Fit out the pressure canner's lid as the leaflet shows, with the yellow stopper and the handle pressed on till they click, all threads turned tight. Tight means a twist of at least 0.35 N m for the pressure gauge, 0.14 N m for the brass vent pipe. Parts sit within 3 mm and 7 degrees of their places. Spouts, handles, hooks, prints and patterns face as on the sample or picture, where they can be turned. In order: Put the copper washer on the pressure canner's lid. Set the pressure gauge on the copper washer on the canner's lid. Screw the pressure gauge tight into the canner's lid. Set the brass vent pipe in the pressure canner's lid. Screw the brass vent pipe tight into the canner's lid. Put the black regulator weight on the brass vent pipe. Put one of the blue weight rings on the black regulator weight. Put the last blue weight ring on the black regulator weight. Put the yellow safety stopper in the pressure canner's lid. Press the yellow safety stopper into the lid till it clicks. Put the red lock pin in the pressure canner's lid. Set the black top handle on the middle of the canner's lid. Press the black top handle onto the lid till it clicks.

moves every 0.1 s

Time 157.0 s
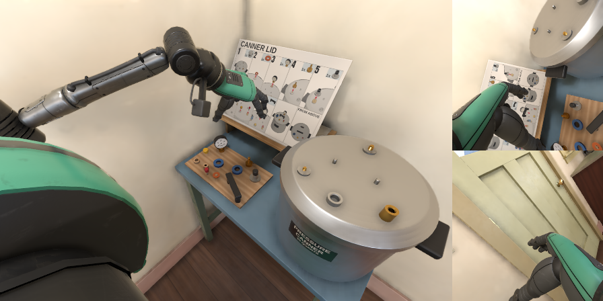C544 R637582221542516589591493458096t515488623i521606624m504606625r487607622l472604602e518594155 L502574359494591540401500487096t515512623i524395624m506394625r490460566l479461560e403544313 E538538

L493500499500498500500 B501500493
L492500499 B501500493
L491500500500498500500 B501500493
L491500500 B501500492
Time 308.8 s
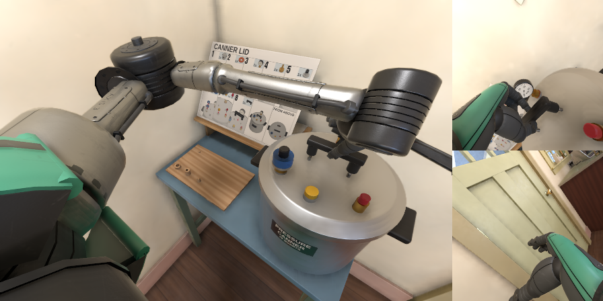C544 R637582221542516589591493458096t515488623i521606624m504606625r487607622l472604602e518594155 L550572323487593534432517429008t515471624i515439625m506455563r490458556l478458551e466533334 E538538

L501503501498499501500
L502506502497498503500
L502508502
L501509500499499501500
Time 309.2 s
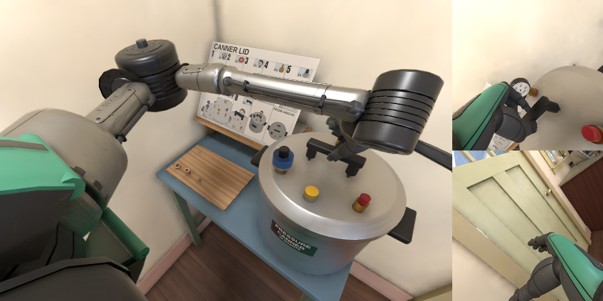C544 R637582221542516589591493458096t515488623i521606624m504606625r487607622l472604602e518594154 L550575323484594531433513427008t515471624i515439625m506455563r490458556l478458551e467534333 E538538

L500508500
L499507500
L499505501
L500502500
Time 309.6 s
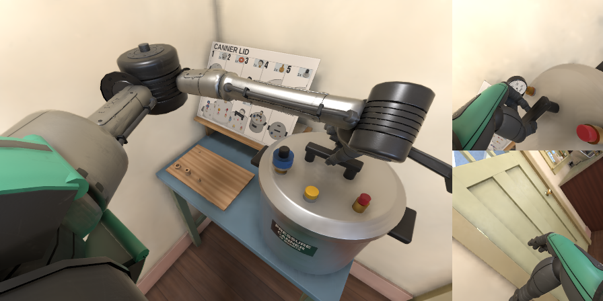C544 R637582221542516589591493458096t515488623i521606624m504606625r487607622l472604602e518594155 L550578323484594531433513426008t515471624i515439625m506455563r490458556l478458551e467535333 E538538

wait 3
L500500500500501500500t501490498i501508498
Lt500501500i500501500
L500500500500501500500i500499500
L500500500500501500500t500502500i500499500
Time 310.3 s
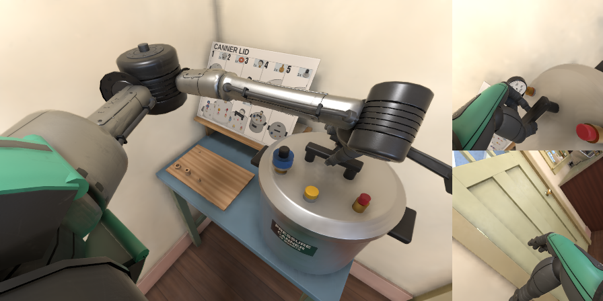C544 R637582221542516589591493458096t515488623i521606624m504606625r487607622l472604602e518594155 L550578323485594531433513427011t515473624i515438626m506455563r490458556l478458551e467535333 E538538

L500500500500502500500t500502500i500498500
L500499500499502500500t500502500i500497500
L499494501496501498500t500507500i499492500m500501504r500500503l500501503
L499488502493500496500t501505500i500493500r500501503
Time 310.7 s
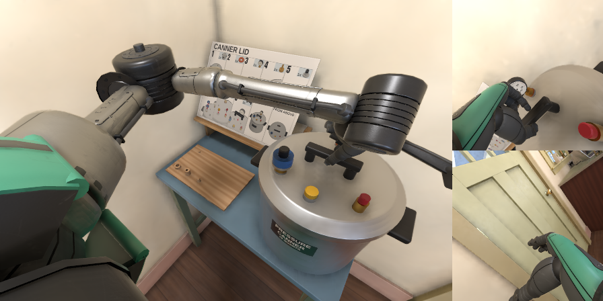C544 R637582221542516589591494458096t515488623i521606624m504606625r487607622l472604602e518594155 L550576323487595528431512428017t515477624i515432626m506456565r490458557l478459552e465535334 E538538

L500485504489500494500t501503500m500501508r500502507l501502506
L501485505486500493500l500501504
L503489509485500493500t500499500m500500506l500500503
L506494511486500493500m500500502r500500502l500500502e484502501
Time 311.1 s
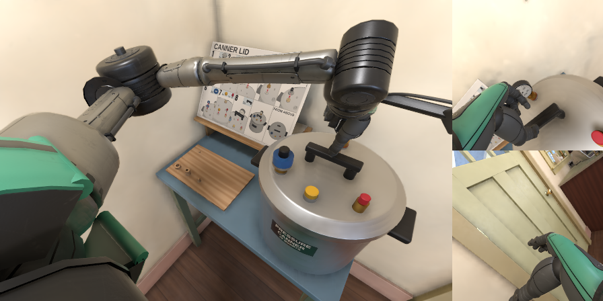C544 R637582221542516589591493458096t515488623i521606624m504606625r487607622l472604602e518594155 L551571325496600509432504427020t515478624i515429626m506457572r490460563l478460557e458536334 E538538

L506501510489500495500m500500502r500500502
L504504507494500497500m500500502
L502507503497500498500r500500502l501500501
L501507501l501500501
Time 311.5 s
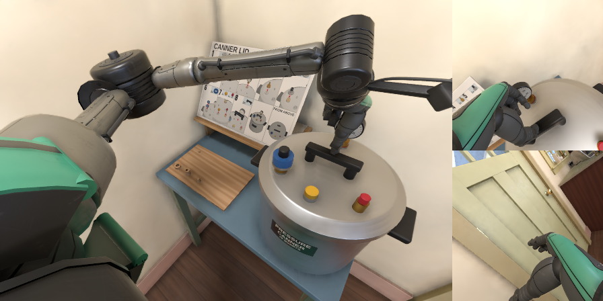C544 R637582221542516589591493458096t515488623i521606624m504606625r487607622l472604602e518594154 L553573327500600500432500426020t515478624i515429626m506457574r490460565l478460558e455537335 E538538

L500507500
L500508500
L500511500
L500514500
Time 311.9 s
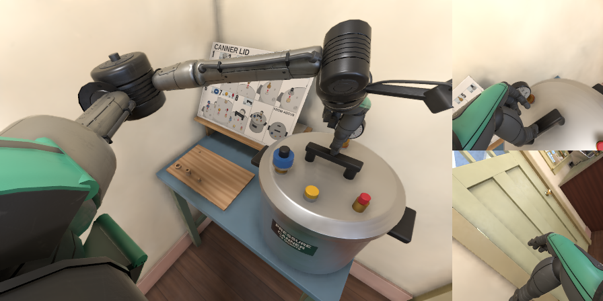C544 R637582221542516589591493458096t515488623i521606624m504606625r487607622l472604602e518594155 L554574328501600500432500426019t515477624i515429626m506457574r490460566l479460559e455538335 E538538

L500516501
L500518501
L500518501
hold
hold
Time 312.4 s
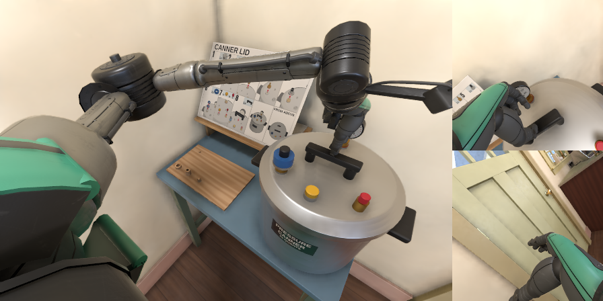C544 R637582221542516589591493458096t515488623i521606624m504606625r487607622l472604602e518594155 L554574328500600499432500426019t514477623i515429626m506457574r490460566l479460559e456539335 E538538

L500513502t502501502
L500509502
L500502502
L499494501t502501501
